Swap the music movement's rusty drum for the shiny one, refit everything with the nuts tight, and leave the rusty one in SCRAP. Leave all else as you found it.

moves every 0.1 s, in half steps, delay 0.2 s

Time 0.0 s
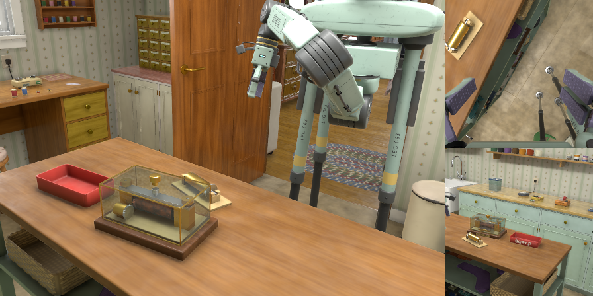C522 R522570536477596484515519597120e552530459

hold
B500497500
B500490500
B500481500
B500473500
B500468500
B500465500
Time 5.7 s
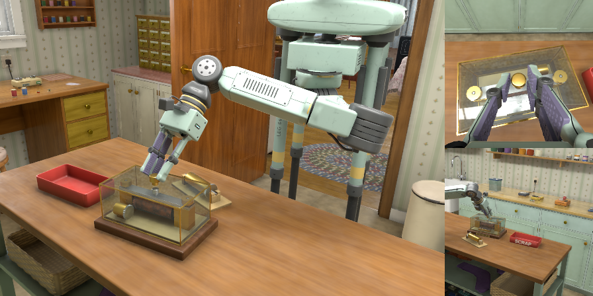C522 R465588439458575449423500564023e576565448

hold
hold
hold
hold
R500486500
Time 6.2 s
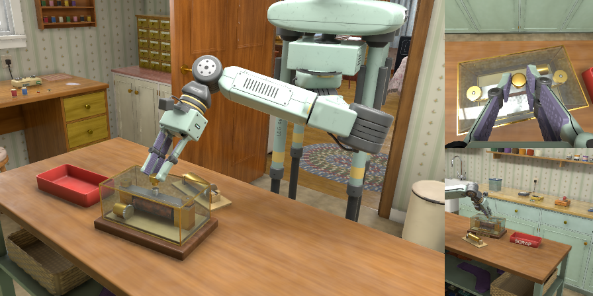C522 R465588439458575449423500564023e576565448

R500468500
R500440500
R500422502e491454507
R497412506e489448509
R495416511498500502500e483452510
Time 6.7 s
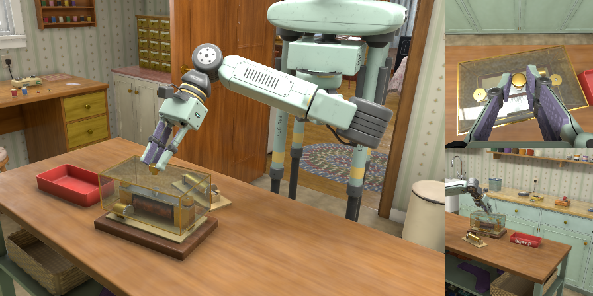C522 R465580439458575450423499564023e575562448

R485434528e475460509
R474452547
R464474568
R458490584
R453500589
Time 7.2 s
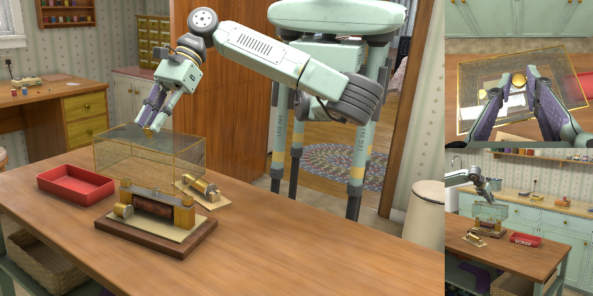C522 R460562448458575449423499564023e566548451

R453500589e431474520
R451506593e427474526
R451512591e426480528
R453518589e424488529
R453524589e424492531
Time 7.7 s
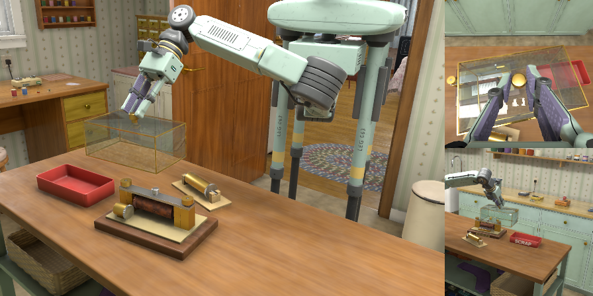C522 R448563470458575449423500563023e550543455

R456532587e426496534
R456536585e427502536
R456542585e427506540
R458544582e431510540
R459548580e433514543
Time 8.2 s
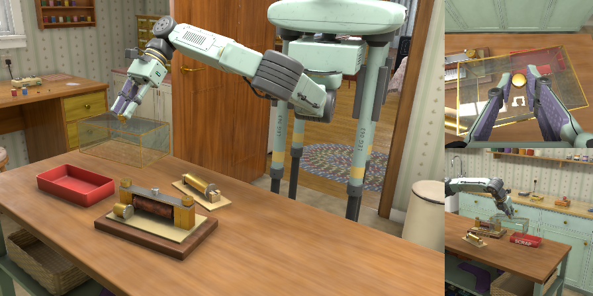C522 R434573496458575448423500563023e525541467

R463550572e439518541
R471546557e454516533
R479540544
R487532527
R495526511
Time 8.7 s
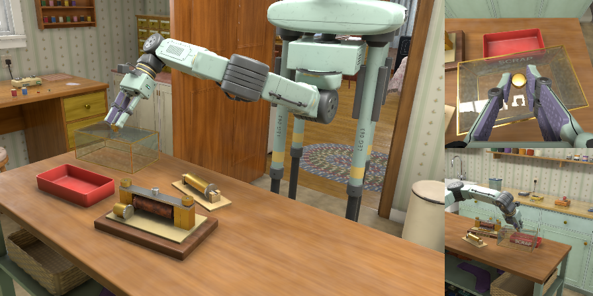C522 R425586513458575449423500563023e510545477

R500514502
hold
hold
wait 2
R500508498
R502518498
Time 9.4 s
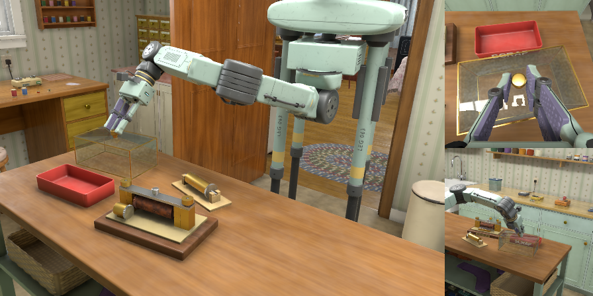C522 R424589515458575449423500564023e509547477

R502520498
R500514500
R500506500
R500502500500500500521
hold
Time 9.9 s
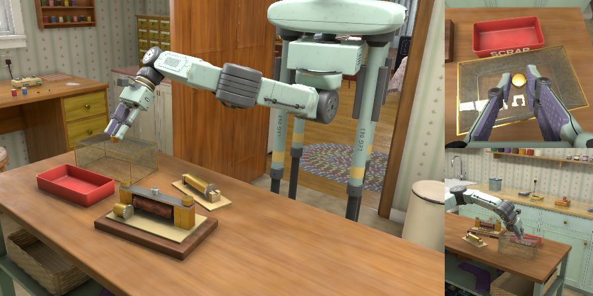C522 R424594515457575449423500564023e509549477

hold
hold
hold
hold
hold
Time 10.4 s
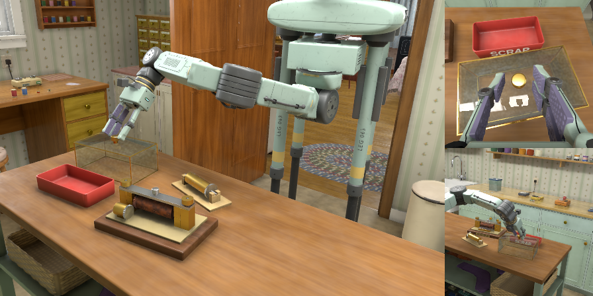C522 R424594515457575449423500564044e509549477

hold
R500480500
R502462496
R506452485504502496500
R510458469509506493496
R514474447511508489500
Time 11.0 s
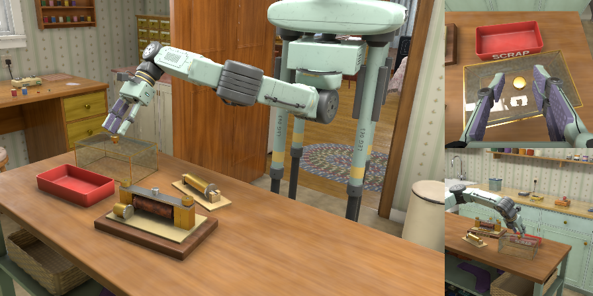C522 R425587513458576450423500564044e510547476

R520492432514508485500e552506454
R524502414518510482500e558516448
R529506409520514480500e563526447
R529508407520514480500e555526456
R529508405521512478500e548524465
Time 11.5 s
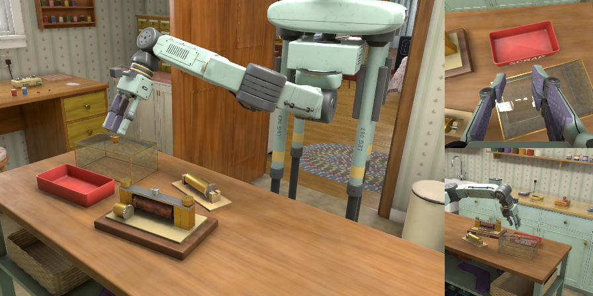C522 R430584497464586464429500570040e521548467

R529510403519512476500e541522473
R529510405519514478500
R529508405517514478500
R529508405517512476500
R528510411515512478500e500494500
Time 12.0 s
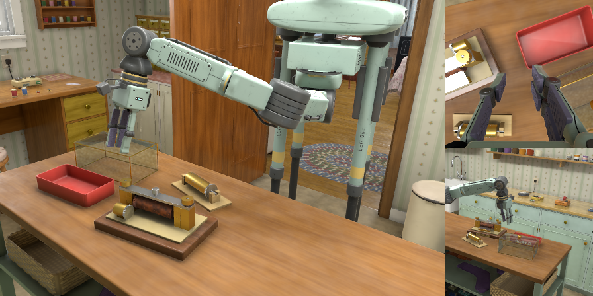C522 R439586468481597487439499579040e534556457

R525510420512512479500e499478506
R520506436510510483500e493480509
R514508451508506487500
R510516469503504492500
R506522485500502496500
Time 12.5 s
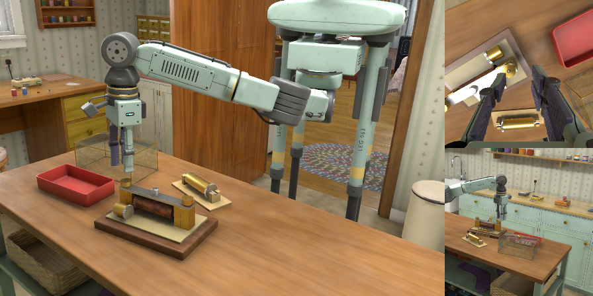C522 R445588450497600499447499585040e533553458

R503514494
hold
hold
R498510502
R498522502
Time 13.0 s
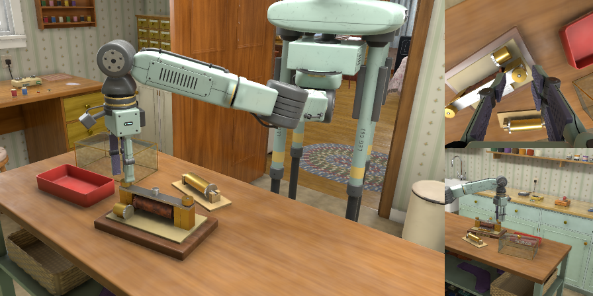C522 R446592447500600500448500585040e532555458

R500524500
R500518500
hold
R500502500
R500500498500500500473
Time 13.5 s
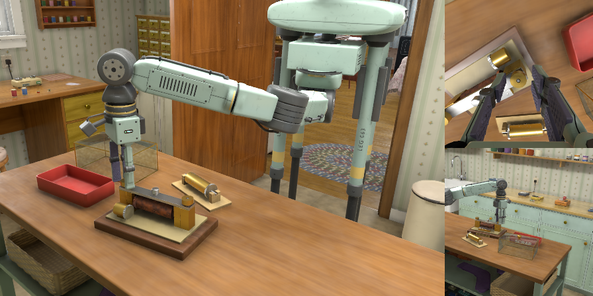C522 R446596447500600500448500585040e533558457

hold
R500500500
hold
hold
hold
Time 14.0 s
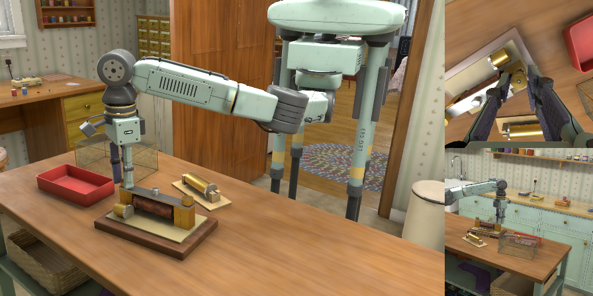C522 R446597447500600500448500585024e533558457

hold
hold
hold
hold
R500500502500454500500e504492500
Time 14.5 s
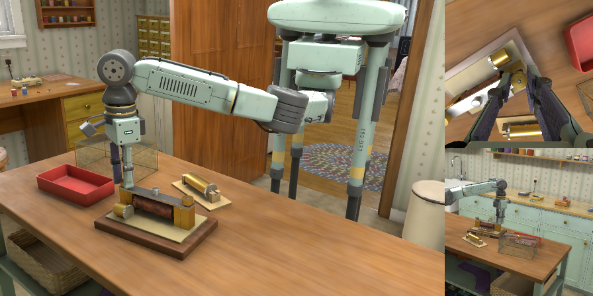C522 R446597447500600500448500585023e533558457

R500498502500408500500
R500498500500386500500
R500500500500386500500e502490502
R500500502500388500500
R500498502500388500500
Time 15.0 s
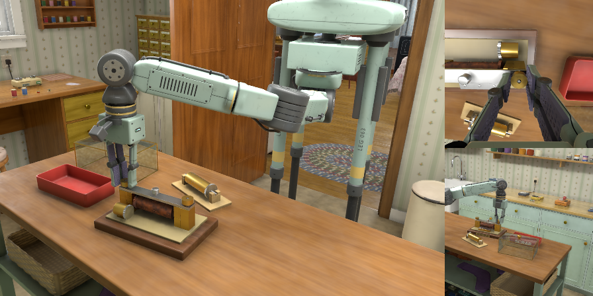C522 R446597447500600500404500527023e533556457

R498498502500388500500e502492502
R498498500500388502500
R498498500500386502500
R498500500500388500500e502492502
R498500500500388502500
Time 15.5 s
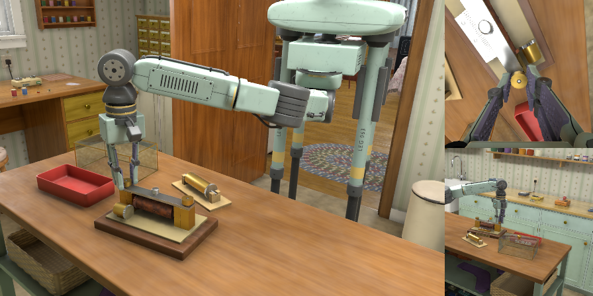C522 R446596447500600500421500438023e534555457

R498500500500386502500e504490500
R498498500500388500500
R498498500500388500500e502486504
R500498500500388502500
R500500500500386502500
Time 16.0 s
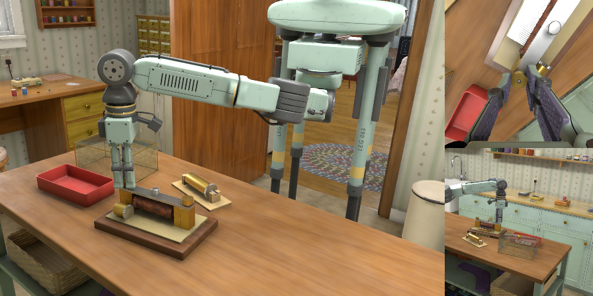C522 R446596447500600500514500401023e534553458

R500500500500386500500e502490502
R500500500500388500500
R500498500500390500500e502486504
R500498500500388500500
R500500500500386500500e502486504
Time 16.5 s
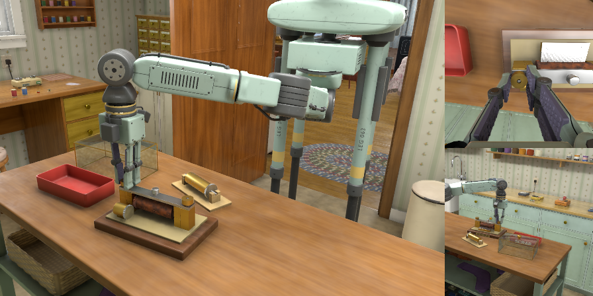C522 R446596447500600500596500472023e534550458

R500500500500388502500
R500500500500386502500e504488502
R500500500500396502511
R500500500500434502500
R500500500500474502500
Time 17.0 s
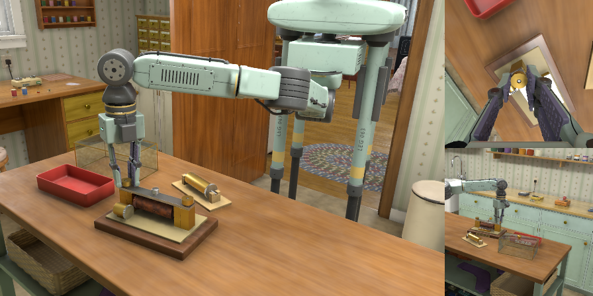C522 R446596447500600500580500560023e534547459

R500498500500496500500e502492502
R500498500500508500500
R500500500500548500500
R500502500500588500500e498512496
R500500500500606500500
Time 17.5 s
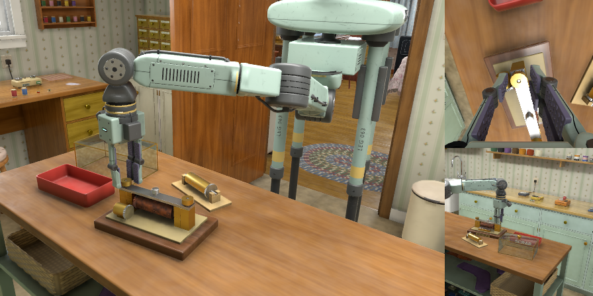C522 R446596447500600500577500564034e535546459

R500500500500612500500e498514496
R500500500500612500500
R500500500500614500500e496510498
R500500500498612500500
R500500500498612500500e494504499
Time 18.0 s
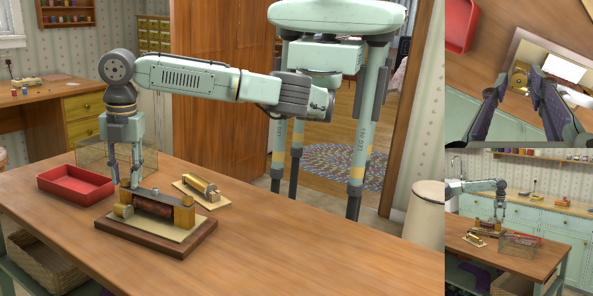C522 R446596447499600500595501469034e535550458

R500500500500612498500
R500500500500610500500
R500500500500612500500e500508498
R500502500498612500500
R500500500498612500500e498508498
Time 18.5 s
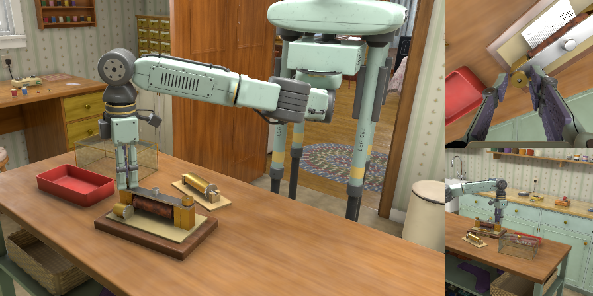C522 R446596447500600500520500402034e534553458

R500500500500610500500
R500500500500612500500e496502500
R500500500500612500500
R500500500498612500500
R500500500498612500500e496504500
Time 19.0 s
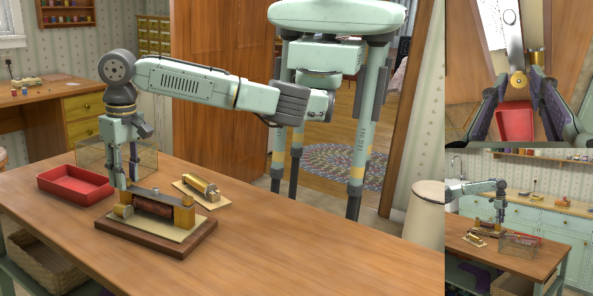C522 R446596447500600500433500425034e534554457

R500500500500612498500
R500498500500610500500e498504500
R500500500500610500500
R500500498498614500500e502506498
R500502500500612500500
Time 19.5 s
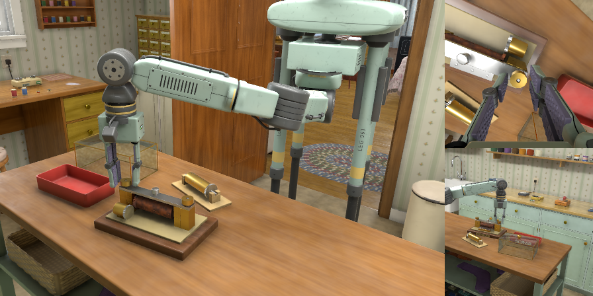C522 R446596447500600500405500530034e533556457

R500502500500604500500e498500500
R500500500500566500500
R500498500500526500500
hold
R500502500500500500486
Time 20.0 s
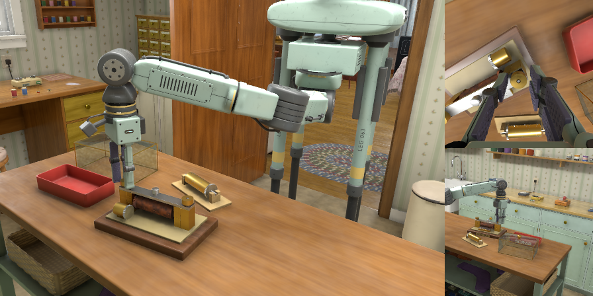C522 R446596447500600500447500585034e533557457

hold
hold
hold
hold
hold
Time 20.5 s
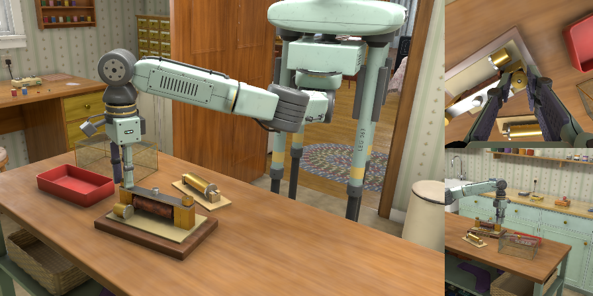C522 R446596447500600500448500585024e533557457

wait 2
R500498502500454500500
R500498502500408500500
R500498502500390500500e502494500
R498498502500388500500
R498498502500386500500e504492502
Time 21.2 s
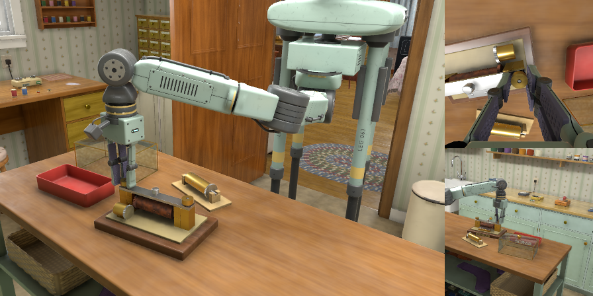C522 R446596447500600500417500556023e533557457

R498498502500388502500
R498498500500386502500e500488502
R498498500500386502500
R498498500500386502500e500488502
R498498500500388502500
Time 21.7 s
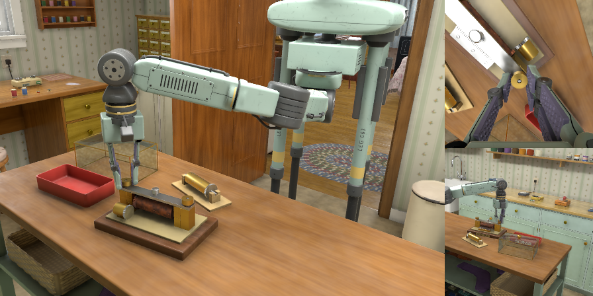C522 R446596447500600500416500446023e533555457

R498498500500388502500
R498498500500388502500e504492500
R498498500500388502500
R498498500500388502500e502488502
R498498498500386500500
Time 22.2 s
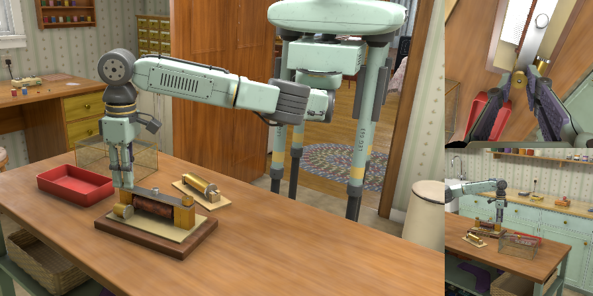C522 R446596447500600500503500400023e534553458

R500498498500388500500e504490502
R500498498500388502500
R500498500500388502500e502484502
R500498500500388500500
R500498500500386500500e502486504
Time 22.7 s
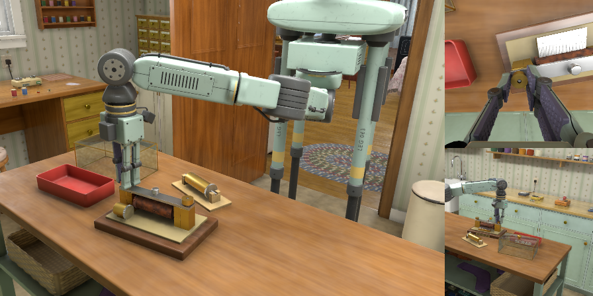C522 R446596447500600500582500443023e534551458

R500498500500388500500
R500498500500388500500e504488504
R500498500500386500500
R502498500500396502511e506484503
R502498500500434502500
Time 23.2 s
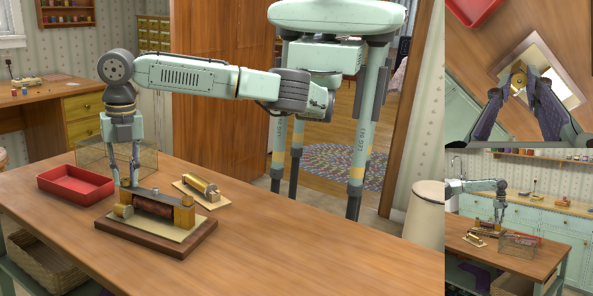C522 R446596447500600500585500553023e534547459

hold
hold
R498502500500508500500
R500500500500546500500
R500500500500588498500e500512498
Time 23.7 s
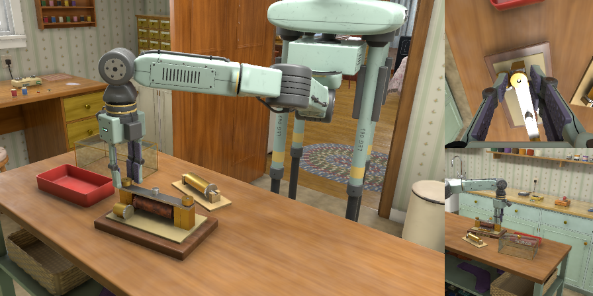C522 R446596447499600500568501574035e535546459

R500502500500608498500
R500502500500612500500e498512496
R500500500500612500500
R500498500500612500500e498508498
R498500502500612500500
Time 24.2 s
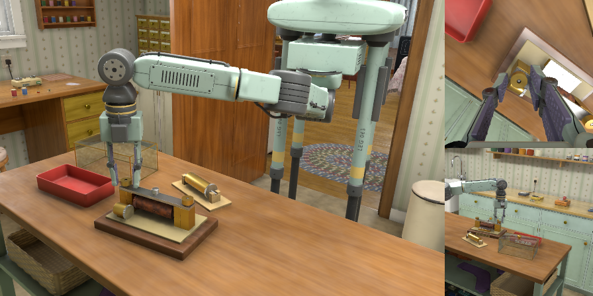C522 R446596447500600500599500489035e535549458

R500500500500614500500e498510498
R500500500498614500500
R500500500498610500500e496504500
R500502500500614498500
R500500500500614500500
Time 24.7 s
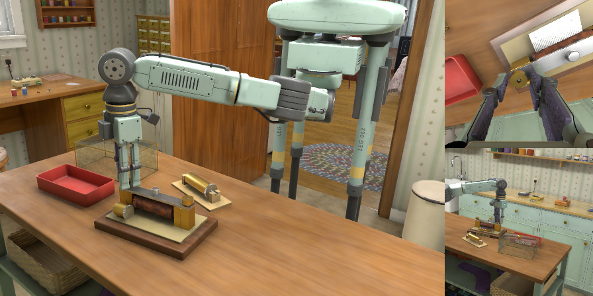C522 R446596447500600500541500409035e534552458

R500500500500610500500e500506498
R500500500498610500500
R500500500498614500500
R500502500500614500500e496504500
R500500500500612498500
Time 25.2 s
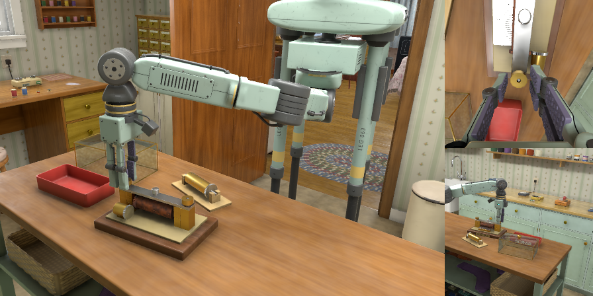C522 R446596447499600500441499419035e534555457

R500498500500610500500
R500500500500612500500e500506498
R500500498498612500500
R500500500498612500500e500502500
R500500502500612500500
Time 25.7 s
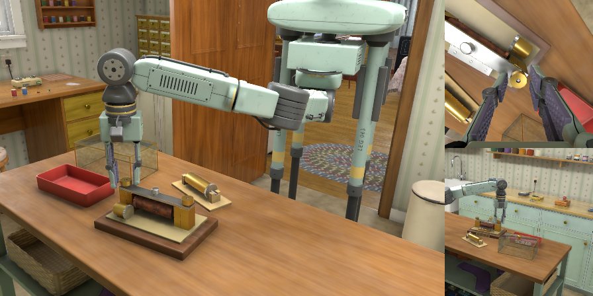C522 R446596447500600500400500510035e533556457

R500500500500612500500
R500500500500604500500e498500500
R500500500500566500500
hold
hold
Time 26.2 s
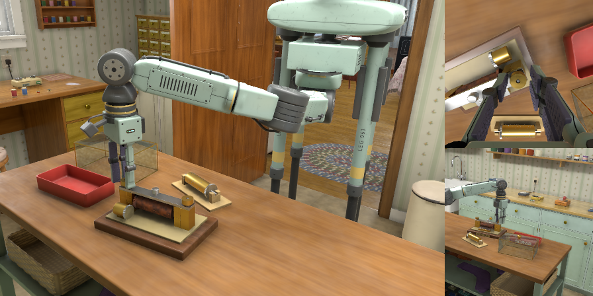C522 R446596447499600500447500585035e533557457

R500502500500500500486
hold
hold
hold
hold
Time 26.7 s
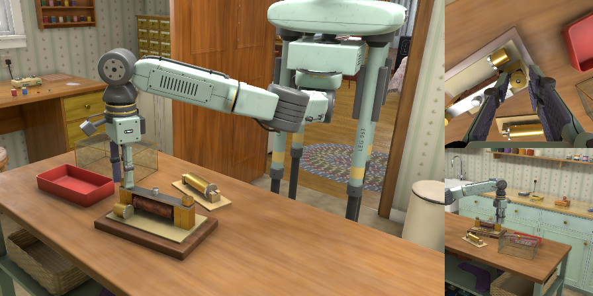C522 R446596447499600500448500585027e533557457

hold
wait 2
R500498502500454500500
R500498502500406500500
R500498502500388500500e498492502
R498498502500386500500
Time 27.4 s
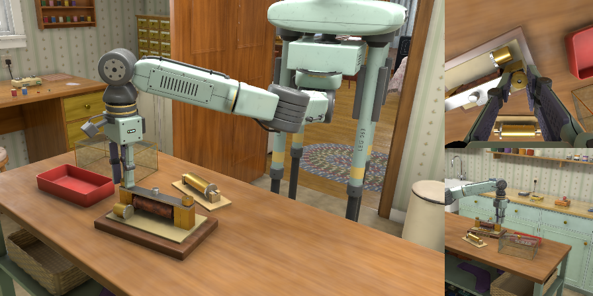C522 R446596447500600500431500572023e533557457

R498498502500386500500e502492502
R498498502502386500500
R498498502502386502500e502492500
R498498502500386502500
R498498500500388500500e502490502
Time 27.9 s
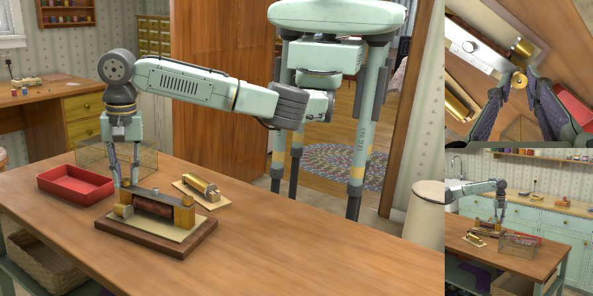C522 R446596447500600500406500465023e533556457

R498498500500388500500
R498498500500386502500e502492500
R498498500500386502500
R498498500500386502500e502488502
R498498500500388500500
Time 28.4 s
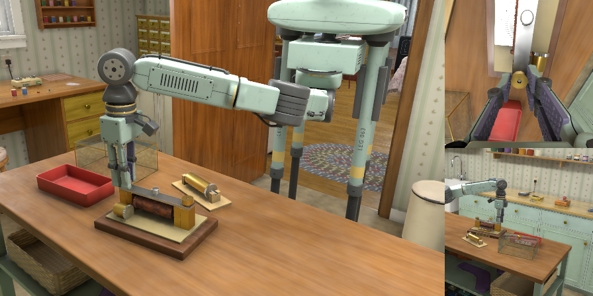C522 R446596447500600500472500404023e534554457

R498498498500386500500e502486504
R498498498500386500500
R500498498500386500500e504488502
R500498498500388500500
R500498498500388500500e506488503
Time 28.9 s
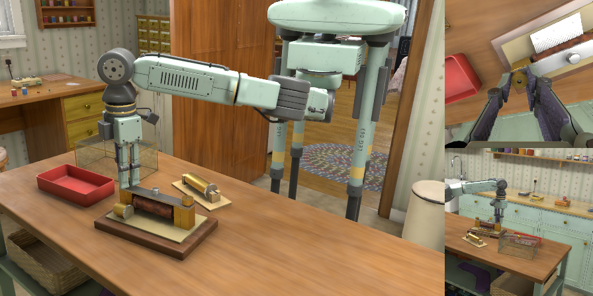C522 R446596447500600500569500428023e534552458

R500498500500388500500
R500498500500386500500e504484504
R500498500500386500500
R502498500500386500500
R502498500500396500510e502484504
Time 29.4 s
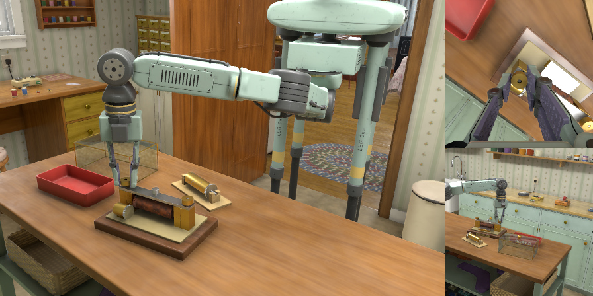C522 R446596447500600500594500534023e534548459

R502498500500436500500
R500500500500476500500
hold
R500500500500508500500
R500500500498546500500
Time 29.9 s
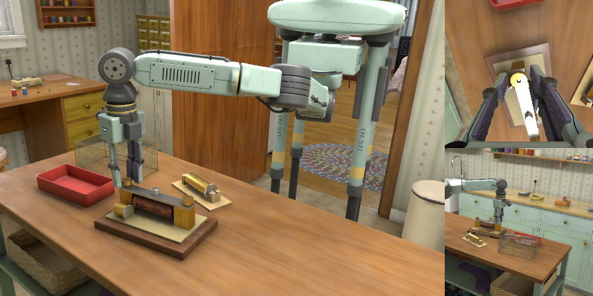C522 R446596447500600500566500575034e535546460

R500500500498588500500
R500500502500610500500e498512496
R500500500500610498500
R500500500500612500500e498508498
R500502500500614500500
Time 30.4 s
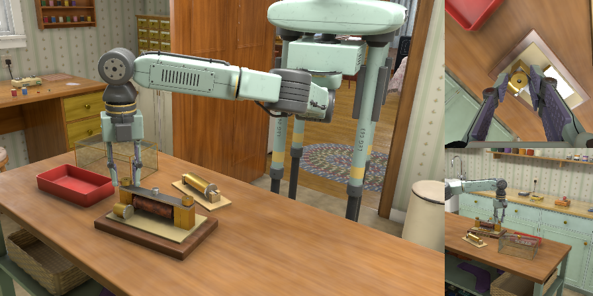C522 R446596447500600500598500520034e535548459

R500500500500612500500
R500500500500610498500e496510500
R500500500498614500500
R500500500498612500500e500506498
R500500500500612500500
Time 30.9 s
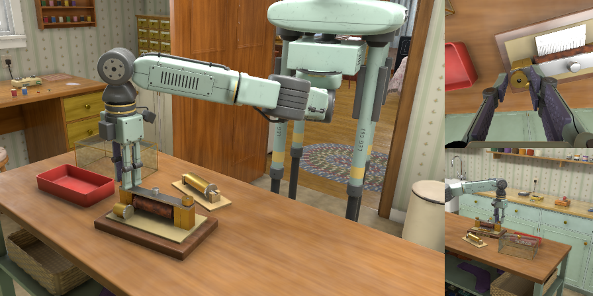C522 R446596447500600500559500419034e534552458

R500500500500614498500e500508500
R500500500500612498500
R500500500500612500500e498504500
R500500500500612500500
R500500500498614500500
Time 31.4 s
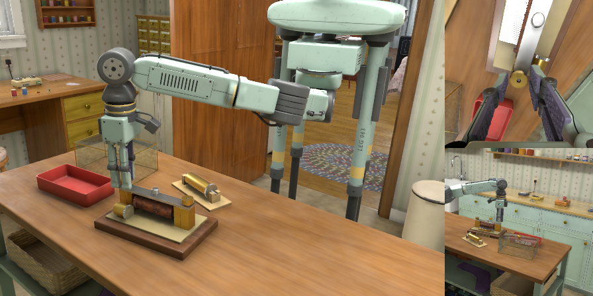C522 R446596447500600500460500408034e533554458

R500500500500614500500e502508498
R500502500500612500500
R500500500500612500500e500502500
R500500500500612500500
R500498500498612500500e498500500
